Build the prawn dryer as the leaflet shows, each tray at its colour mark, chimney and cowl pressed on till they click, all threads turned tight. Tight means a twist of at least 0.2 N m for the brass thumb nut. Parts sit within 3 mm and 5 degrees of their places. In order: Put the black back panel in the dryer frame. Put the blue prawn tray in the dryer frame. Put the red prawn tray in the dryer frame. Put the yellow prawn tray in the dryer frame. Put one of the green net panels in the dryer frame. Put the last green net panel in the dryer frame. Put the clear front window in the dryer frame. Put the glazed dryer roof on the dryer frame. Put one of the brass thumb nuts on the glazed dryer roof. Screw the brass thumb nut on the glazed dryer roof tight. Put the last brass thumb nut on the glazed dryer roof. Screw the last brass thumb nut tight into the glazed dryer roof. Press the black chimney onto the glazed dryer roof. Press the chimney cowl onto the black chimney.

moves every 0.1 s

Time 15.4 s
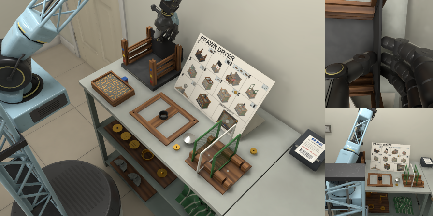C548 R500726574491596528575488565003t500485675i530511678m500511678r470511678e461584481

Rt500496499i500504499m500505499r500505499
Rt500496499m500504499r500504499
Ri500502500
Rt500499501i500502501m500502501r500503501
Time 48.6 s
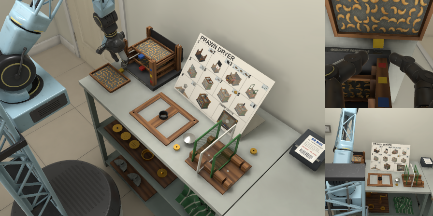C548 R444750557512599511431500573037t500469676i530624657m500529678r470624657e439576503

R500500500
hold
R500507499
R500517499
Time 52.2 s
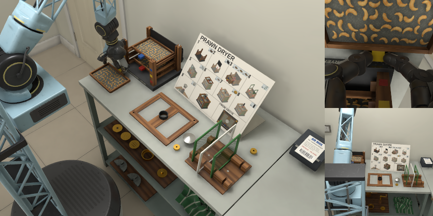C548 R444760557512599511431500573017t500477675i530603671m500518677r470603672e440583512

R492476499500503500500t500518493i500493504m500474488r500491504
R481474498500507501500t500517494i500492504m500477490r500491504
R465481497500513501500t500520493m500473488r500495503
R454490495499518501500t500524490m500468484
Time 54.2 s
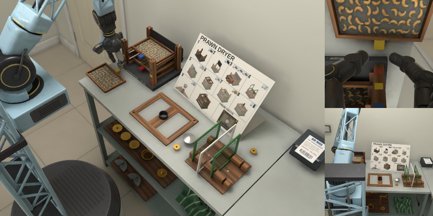C548 R440750556507599507436499576037t500469676i530622660m500529678r470624657e442577501

hold
R500499501
hold
hold
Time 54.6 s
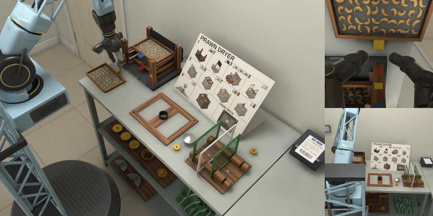C548 R440750556508599507436499577037t500469676i530622660m500529678r470624657e442577501

R500510500499500500500e506508505
R501519499498500501500
R502525500
R502522500499500501500
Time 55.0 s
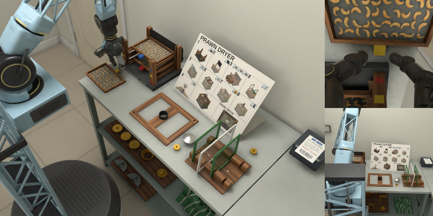C548 R440758556507600505436500577037t500469676i530622660m500529678r470624657e445582505

R500514499499500501500
hold
R500500500
hold
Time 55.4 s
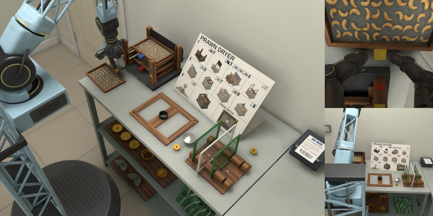C548 R440760556506600504436500577037t500469676i530622660m500529678r470624657e447585507

hold
hold
hold
R500502500
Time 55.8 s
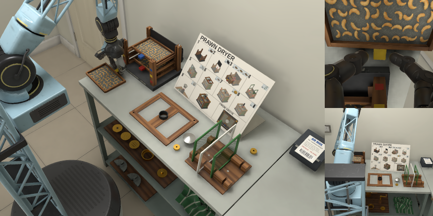C548 R440760556506600504436500577037t500469676i530622660m500529678r470624657e447585507

R500504500
R500504500
R500504500
R500500500
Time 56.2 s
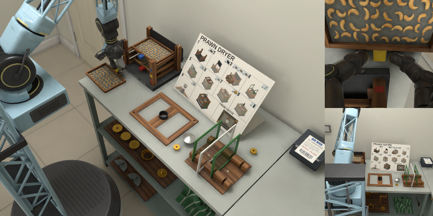C548 R440761556506600504436501577037t500469676i530622660m500529678r470624657e447586508

hold
hold
hold
hold
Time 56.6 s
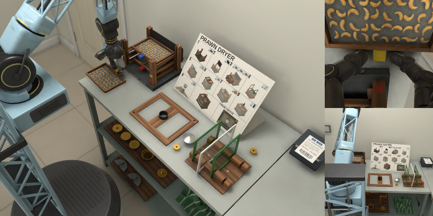C548 R440761556506600504436500577037t500469676i530622660m500529678r470624657e447586508

hold
R500501499t500502500i500503497m500499500
Rt500505500m500495500
R500502500t500508500m500492500
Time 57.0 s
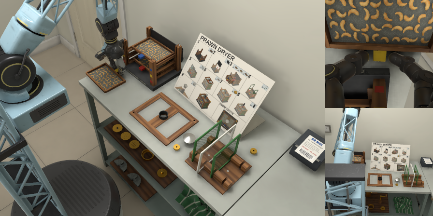C548 R440761556506600505436500577035t500470676i530621660m500528678r470624657e446586508

Rt500511500m500489500
Rt500510497i500502498m500486496r500498502
R500502500t500521492i500499501m500472488r500493506
Rt500528487i500495504m500461479
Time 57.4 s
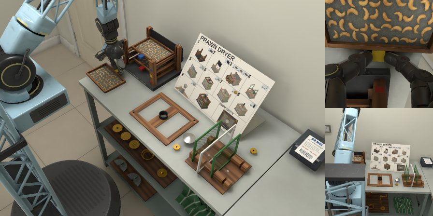C548 R440762556506600504436501577018t500478675i530619662m500519677r470621660e446586508

Ri500493506m500463480r500492506
Ri500492506r500492506
Ri500493505r500492506
Ri500495504r500492505
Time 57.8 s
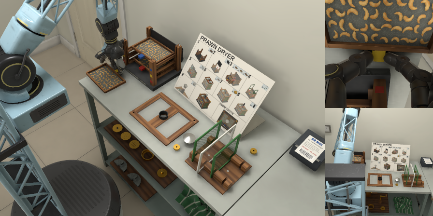C548 R440762556506600504436501577017t500478675i530609670m500519677r470612667e446586509

Rr500492505
R500500500r500492505
R500497500r500492505
R500493500i500499500r500492505
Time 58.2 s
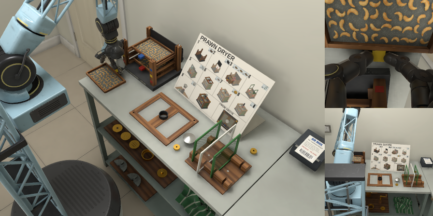C548 R440761556506600504436501577017t500478675i530609670m500519677r470602673e446586508

R500488500
R500485500i500497501r500497501
R500483501i500494503
R500483500i500493504
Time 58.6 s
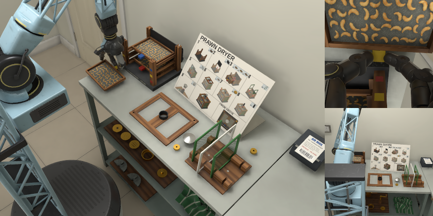C548 R440756556506600505436501577017t500478675i530605671m500519677r470597675e446582504

R500489500i500493504r500498501
R500496500
hold
hold
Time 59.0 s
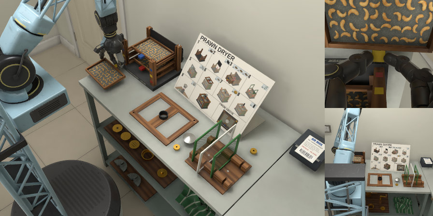C548 R440753556506600505436500577017t500478675i530602673m500519677r470596676e445580502

R495496487500510501500
R490493475500520501500
R487491469500525501500
R487491470499525501500e479482497
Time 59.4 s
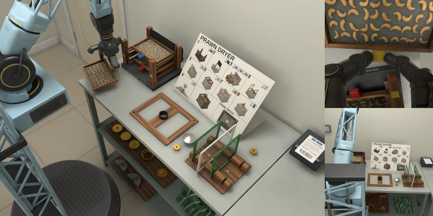C548 R437750548506600504455499589017t500478675i530602673m500519677r470595676e439575501

R488492470499525501500e481484495
R488492470499525501500e481485495
R490492472499525501500e482487495
R492493477499525501500e486489496
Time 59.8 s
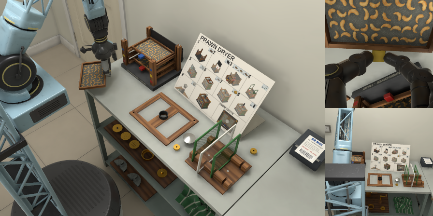C548 R432747535506600501494499600017t500478675i530602673m500519677r470595676e430568499

R495495481499525501500e490492496
R497496484499524501500e493494496
R498497486500524501500e495495496
R499497488500525501500e496495496
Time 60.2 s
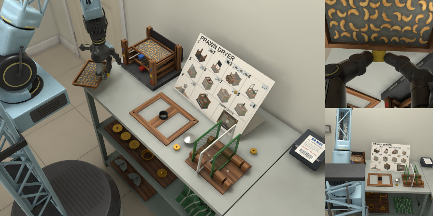C548 R431745529505600499525500597017t500478675i530602673m500519677r470595676e426565498

R500497489500525501500e496496496
R501497490500525501500e497496495
R501497490500524501500e498496495
R501497490500524501500e498496495
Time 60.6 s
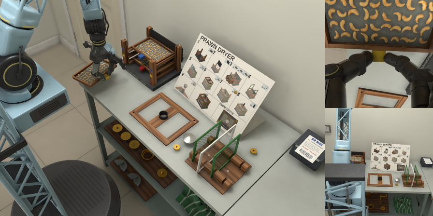C548 R431744524503600498562500579017t500478675i530602673m500519677r470595676e424563497

R501497491500525500500e498497494
R501497491500525500500e499497494
R501497491501525501500
R502497491501524501500
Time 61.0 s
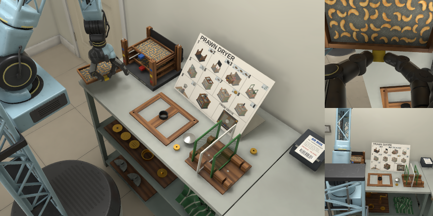C548 R432743521501600498586500551017t500478675i530602673m500519677r470595676e423561494

R502498492501524501500
R502498494500525500500
R503498495500525500500
R503497496501525500500
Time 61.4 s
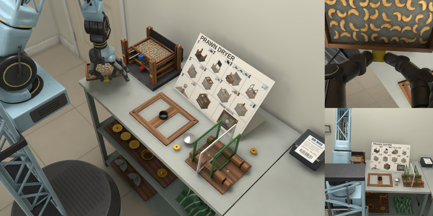C548 R433742518500600498598500518017t500478675i530602673m500519677r470595676e422560493

R504498497501525500500
R504498498501525500500
R505499499501524500500
R505499499501524500500
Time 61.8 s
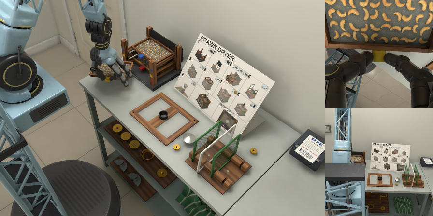C548 R435741517500600500598500482017t500478675i530602673m500519677r470595676e421560493

R505499500501525500500
R505498501501525500500
R506498501501525499500
R506499501501524499500
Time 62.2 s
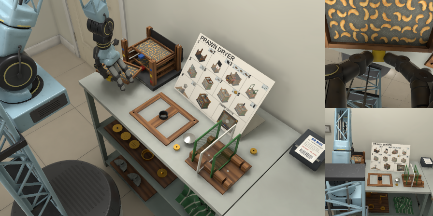C548 R437741518500600501585500447017t500478675i530602673m500519677r470595676e420559493

R506499501501525500500
R505499501500523500500
R503499500500515500500
hold
